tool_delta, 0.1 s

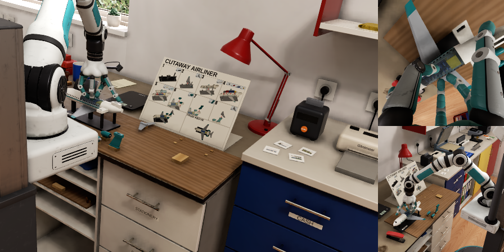R -316 537 1477, 0 100 1, -53 0 -84, 23, tips 0 -18 145, 103 -34 137, 12 16 144, -12 16 144, -106 -34 135. Base. Camera 661, 5 39 92, 99 -13 0

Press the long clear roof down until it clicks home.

R501501517500500500497t500502499i504499496m499499501r501499501l503501502 B500500500
